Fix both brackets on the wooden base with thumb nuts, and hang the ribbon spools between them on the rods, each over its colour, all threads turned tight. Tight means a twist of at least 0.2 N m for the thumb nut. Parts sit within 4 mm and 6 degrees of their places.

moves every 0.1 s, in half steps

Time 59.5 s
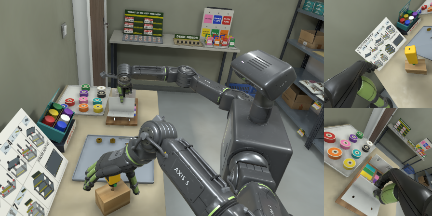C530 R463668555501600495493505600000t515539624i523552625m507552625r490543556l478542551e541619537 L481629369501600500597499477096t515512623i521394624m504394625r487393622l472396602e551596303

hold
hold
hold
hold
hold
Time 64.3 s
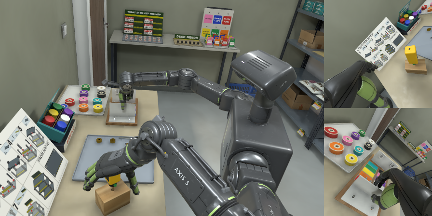C530 R464675554500600499490501599026t515526624i525566625m507568625r490540560l478540555e543623539 L481629369501600500597499477096t515512623i521394624m504394625r487393622l472396602e551596304

Rr500500502l500500503
Rr500500502l500500502
Rr500500502l500500502
R502496501r500500502
R502482501r500500502
R503468499r500500502
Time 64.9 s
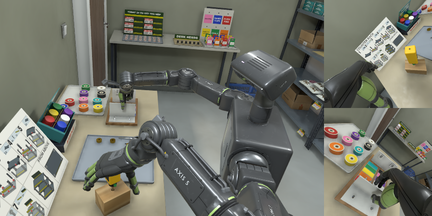C530 R464674554500600499490501599026t516526624i524568625m506567625r490541564l478539559e543622539 L481629369501600500597499477096t515512623i521394624m504394625r487393622l472396602e551596304

R503460499r500500502
R502462501
R502476501
hold
hold
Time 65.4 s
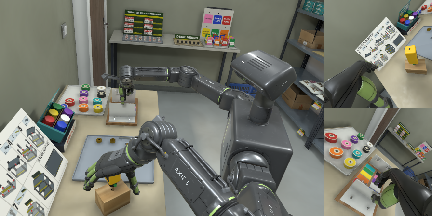C530 R464667554500600498490502599026t516526624i524568625m506567625r490541566l478539559e543619539 L481629369501600500597499477096t515512623i521394624m504394625r487393622l472396602e551596304

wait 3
Rt499496501i499505502m500496498
Rt499484502i497518503m499484486
Rt499471501i497530501m499479469
Rt500467498i494529498m500481458
Rt500475497i494521496m501492465
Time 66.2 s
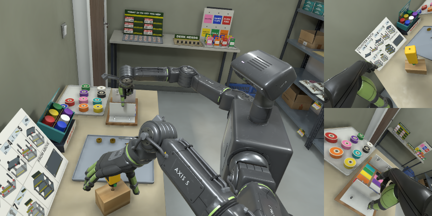C530 R464667554500600499490501599055t514501626i521596627m505546595r490541566l478539559e543619539 L481629369501600500597499477096t515512623i521394624m504394625r487393622l472396602e551596304

Rt501487497i495510497m501497483
Rm500499494
Rm500500496
R503494499t500509501i499495501
R502472497499498502500t499516501i499488501
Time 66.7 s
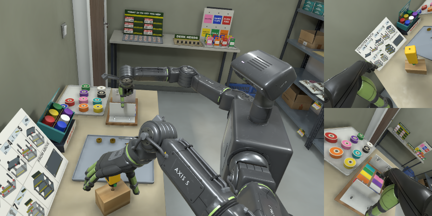C530 R464667554500600499490501599069t515490623i516603625m506543575r490541566l478539559e543619539 L481629369501600500597499477096t515512623i521394624m504394625r487393622l472396602e551596304

R501452491499494502500t499516501i499488501
R500464478498482503500t500512500
R500488464497470505500t500513500i500492499
R501508458495464504500t500513500i500490500
R499516457495464504500t500506500i500490500e518506516
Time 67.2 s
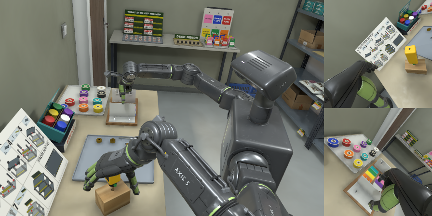C530 R464662547498600496470503595037t515513624i515586626m506544574r490541566l478539559e547618542 L481629368501600500597499477096t515512623i521394624m504394625r487393622l472396602e551596303

R498518456494464506500t500503500i500490500e521502516
R498518456494464506500t500502500i500496500e519506515
R498518458495464504500i500496500e517514514
R498518456494464506500t500499500
R497518457494464506500t501504500i501492499m500500499r500500499
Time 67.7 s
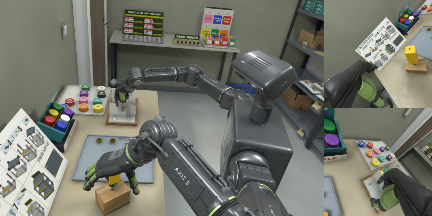C530 R462667535496599490440505580029t515517624i515577626m506544574r490541566l478539559e552620546 L481629369501600500597499477096t515512623i521394624m504394625r487393622l472396602e551595304

R498518458494464506500t500501500i500499500m500500501r500499500
R499518457494464506500
R498518456495464504500m500500501r500500501
R498518456495464504500
R497516457494464506500
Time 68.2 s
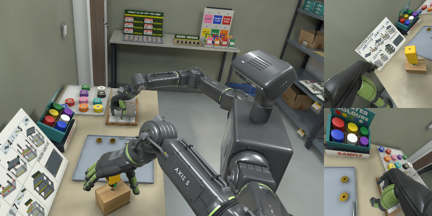C530 R461672522496599485416505555027t515518624i515576626m506543575r490540566l478539559e554624548 L481629369501600500597499477096t515512623i521394624m504394625r487393622l472396602e551596304

R498518458494464506500
R498518458494464506500e502510501
R498518456494464506500e498508499
R498516456494464506500
R498518456494464506500
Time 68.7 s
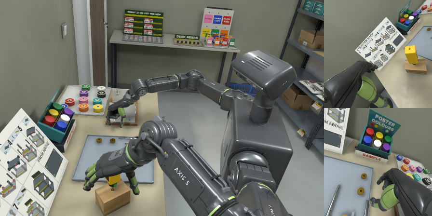C530 R460678510498598479403503523027t515518624i515576626m506543575r490540566l478539559e554628548 L481629369501600500597499477096t515512623i521394624m504394625r487393622l472396602e551595304

R497516457494464506500
R498516463495468504500
R498516470496474502500
R499522480498484503500
R502526489499492502500
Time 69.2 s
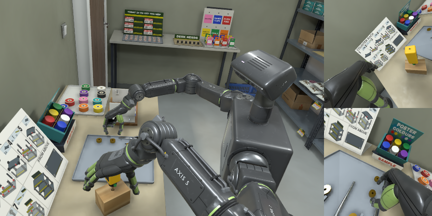C530 R459683501501597475400500497027t515518624i515576626m506543575r490540566l478539559e552632546 L481629369501600500597499477096t515512623i521394624m504394625r487393622l472396602e551595304

R502518497
hold
hold
hold
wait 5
R501516503499498502500
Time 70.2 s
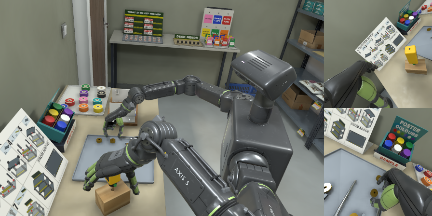C530 R459686501501597475400500496027t515518624i515576626m506543575r490540566l478539559e552634545 L481629369501600500597499477096t515512623i521394624m504394625r487393622l472396602e551595304

R500534504
R500538504
R499528502502500501500
R502514501
hold
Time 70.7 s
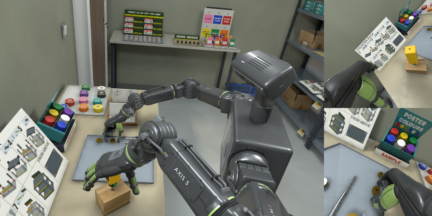C530 R458694501501597475400500495027t515518624i515576626m506543575r490540566l478539559e551637544 L481629369501600500597499477096t515512623i521394624m504394625r487393622l472396602e551595304

hold
R502498501
Rt500505500i500494500
hold
Rt500505500i500493500
Rt500505500i500493500
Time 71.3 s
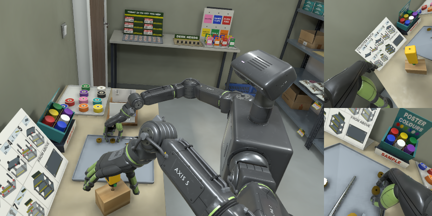C530 R458694501501597475400499495020t515522624i515570626m506543575r490540566l478539559e551637544 L481629369501600500597499477096t515512623i521394624m504394625r487393622l472396602e551595304

Rt500504500i500493500
Rt500504500i500493500
Rt500505500i500492500
Rt500505500i501492499
Rt500503499i501494498r500500499
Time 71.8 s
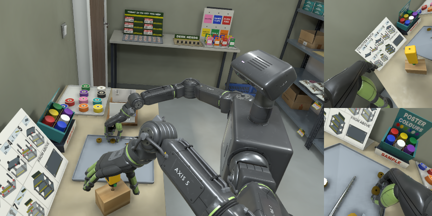C530 R458694501501597475400499495013t515526625i515563627m506543575r490540566l478539559e551637544 L481629368501600500597499477096t515512623i521394624m504394625r487393622l472396602e551595304

Rt501509497i502489496m500500497r500500498l501500499
Rt501515496i502485495r500500497l501500497
Rt501514496i502488496m500500497r500500497
R502494501t501512497i501491497m500500497r500500497
R501476503t501509498i501493498m500500497r500500497l501500498e501486503
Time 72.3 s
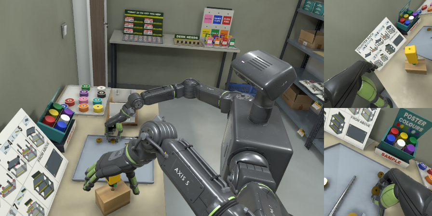C530 R458693501501597475400500495012t515526624i515562626m506544571r490540563l479539556e551637544 L481629369501600500597499477096t515512623i521394624m504394625r487393622l472396602e551595304

R498452506t501507498i501494498m500500497r500500497l500500498e500472504
R496426517500504500500t500507499i501493498m500500497r500500497l500500498
R494410527500508500500m500500497l500501498
R491400532498508499500m500500497r500501498
R488400533498508499500
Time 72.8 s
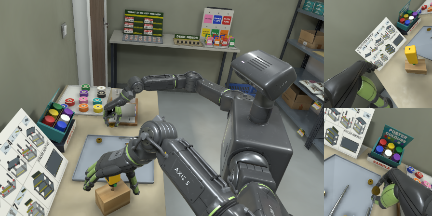C530 R456672507500597475400500500013t515526624i515563626m506544566r490540559l479540553e552629546 L481629369501600500597499477096t515512623i521394624m504394625r487393622l472396602e551596304

R489406531500508500500
R490416530501508498500t501507498r499501499
R492430523501506498500e493464493
R496446517500504500500
R499470509
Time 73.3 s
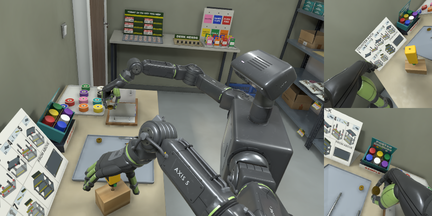C530 R454653514499597475400500506013t515526624i515563626m506544566r490541558l479541553e551620545 L481629369501600500597499477096t515512623i521394624m504394625r487393622l472396602e551595304

hold
R502498501
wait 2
B501496501
B501488502
B502479504
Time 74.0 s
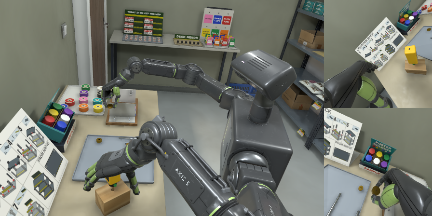C530 R453653514499597475400500506013t515526624i515563626m506544566r490541558l479541553e550619547 L481630369501600500597499477096t515512623i521394624m504394625r487393622l472396602e552595305

B503470505
B505462507
R503500507 B506456508
B506450510
B506445510
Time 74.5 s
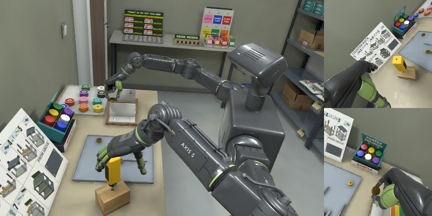C530 R453653533500597475400500503013t515526624i515563626m506544566r490541558l479541553e549620567 L485629389501600500598499480096t515512623i521394624m504394625r487393622l472396602e557595326

B507440511
B508437512
B509435513
B508434512
B508434512
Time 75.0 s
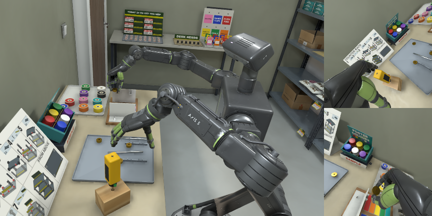C530 R452653561501597475400500499013t515526624i515563626m506544566r490541558l479541553e546620599 L490629418501600500599499484096t515512623i521394624m504394625r487393622l472396602e565595358

B508435512
B508437512
B507441511
B507446510
B506452509
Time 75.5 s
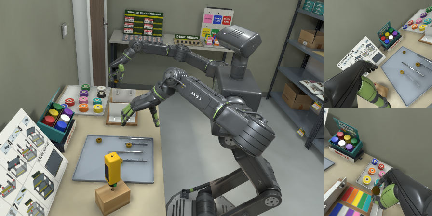C530 R449653588502597475400500494013t515526624i515563626m506544566r490541558l479541553e542619630 L494629448501600500599499489096t515512623i521394624m504394625r487393622l472396602e571596390

B505458508
B504465507
B503473505
B502481503
B501489502
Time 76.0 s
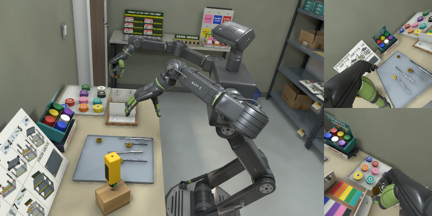C530 R447653603502597475400500492013t515526624i515563626m506544566r490541558l479541553e539619646 L495629463501600500600499491096t515512623i521394624m504394625r487393622l472396602e574596407

hold
hold
hold
hold
hold
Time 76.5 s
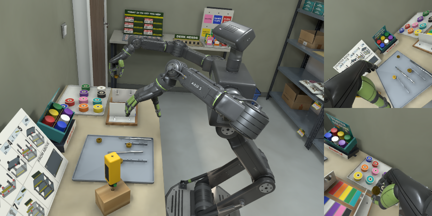C530 R447653602502597475400500492013t515526624i515563626m506544566r490541558l479541553e539619647 L495630462501600500600499491096t515512623i521394624m504394625r487393622l472396602e574596408

hold
hold
hold
hold
R503502502
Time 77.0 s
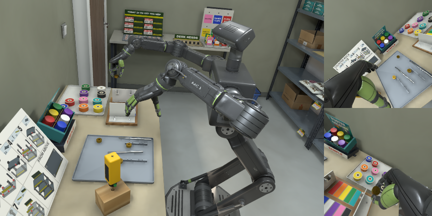C530 R447653603502597475400500492013t515526624i515563626m506544566r490541558l479541553e539620647 L495629463501600500600499491096t515512623i521394624m504394625r487393622l472396602e574595408

R504512505
R504540505
R506570506
R505584508
R505582508
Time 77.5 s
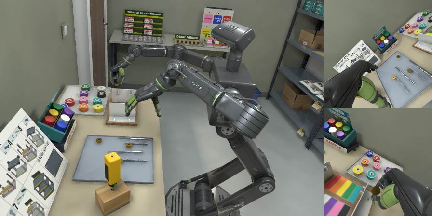C530 R448669604503597475400500492013t515526624i515563626m506544566r490541558l479541553e540626649 L495629463501600500600499491096t515512623i521394624m504394625r487393622l472396602e574595408

R506572506
R504560505501502503500e505520503
R503546502
R503530502
R503516499
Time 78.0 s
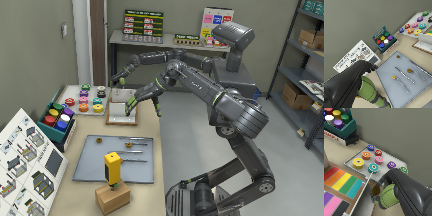C530 R448683605501597475400500492013t515526624i515563626m506544566r490541558l479541553e542632649 L495629463501600500600499491096t515512623i521394624m504394625r487393622l472396602e574596408

R502504501
hold
hold
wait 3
R503500499
R505504496
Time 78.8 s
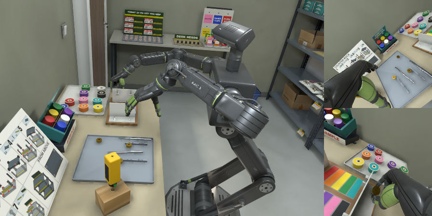C530 R448683605501597475400499492013t515526624i515563626m506544566r490541558l479541553e542632649 L495629463501600500600499491096t515512623i521394624m504394625r487393622l472396602e574596408

R508506495
R507508497
R506508499
R504508498
R504510498
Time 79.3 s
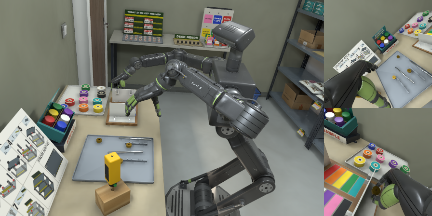C530 R449686604501597475400499492013t515526624i515563626m506544566r490541558l479541553e542633650 L495629463501600500600499491096t515512623i521394624m504394625r487393622l472396602e574596408

R503510499
R502510501
R502506501
R503506499
R503502499500500500500t501508498r500501500
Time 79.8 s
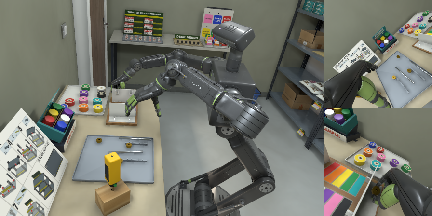C530 R450688604501597475400499492012t515526624i515563626m506544566r490541558l479541553e542635649 L495629463501600500600499491096t515512623i521394624m504394625r487393622l472396602e574596408

Rt501508499i501494499
Rt501507499
Ri501493498
Ri501493498
Rt500503499i500497499
Rt500499500i500501500
Rt500497500i500503500
Rt500496500i500504500
hold
Rt500499500i500505500m500500502r500499502l500500501
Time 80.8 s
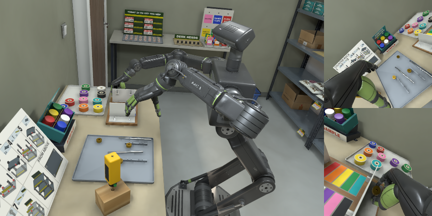C530 R450689604502597475400500492018t515522624i515567626m506544566r490542558l479541553e542635649 L495629463501600500600499491096t515512623i521394624m504394625r487393622l472396602e574595408

Rt500502500i500503500m500500505r500500502l500499504
Rr500500502
R519494489m500500502r500500502l500499504
R541492477i500499500m500500502r500500502
R529492492m500500502r500500502
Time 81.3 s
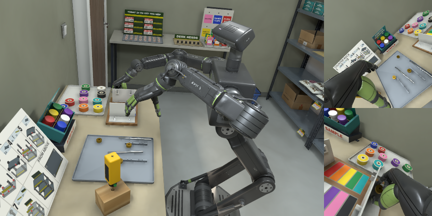C530 R453688601501597475400499492019t515524624i515573626m506544570r490541562l478539558e544634651 L495630463501600500600499491096t515512623i521394624m504394625r487393622l472396602e574596408

R501496520i500496499r500500502l501500502
R496498540i500494499m500500503r500500502
R505498551i499492498r500500502
R482500539i499489498e490494493
R445500515i500487498r500499501
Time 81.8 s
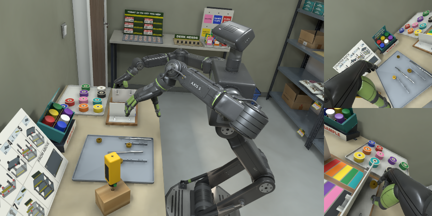C530 R452688608502597475400500492018t515524624i515570625m506543574r490541565l479539560e545634652 L495629463501600500600499491096t515512623i521394624m504394625r487393622l472396602e574596408

R453496484i500497500r500499501
R493498467i500502500
R506498458i500503501
R500500452t506502501
R523498465t509506500
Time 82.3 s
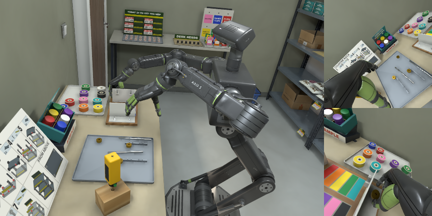C530 R447688602502597476400500492025t510516625i515569625m506544574r490541565l479539560e539634646 L496629463501600500600499491096t515512623i521394624m504394625r487393622l472396602e574595408

R558498488t509511500i500501500
R548500517t503505500
R512498534t499500500r500500501
R498498544
R504498553i499496499
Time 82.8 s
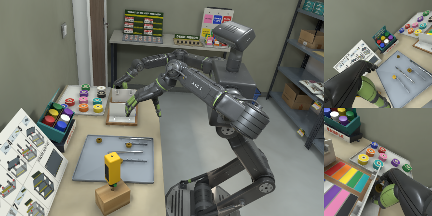C530 R453688603501597475400499491020t516525625i516576626m506544574r490540566l479539560e545634652 L495630462501600500600499491096t515512623i521394624m504394625r487393622l472396602e574595408

R482500539t499499500i499491499e492494495
R445500512i500489499
R452496483i500496500
R493498467i500501500
R506496458
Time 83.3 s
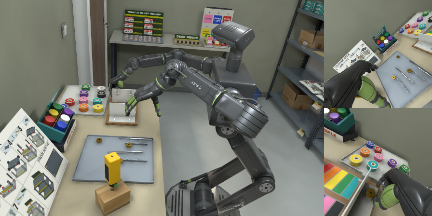C530 R446688606502597476400500492019t510522624i515568625m506544574r490540566l479539560e540634648 L495629463501600500600499491096t515512623i521394624m504394625r487393622l472396602e574595409

R500498452t505503500
R523498465t508507500
R558500488t507511499
R548500517t503505499
R512498534t499500500
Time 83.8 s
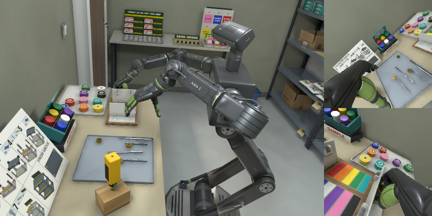C530 R454688600501597475400499492016t517526624i515570626m506544574r490540566l479539560e544634651 L495630462501600500600499491096t515512623i521394624m504394625r487393622l472396602e574595408

R498498544
R504498553i499496499e513492513
R482500539i499491499
R446498513i500489499
R453496481i500497500
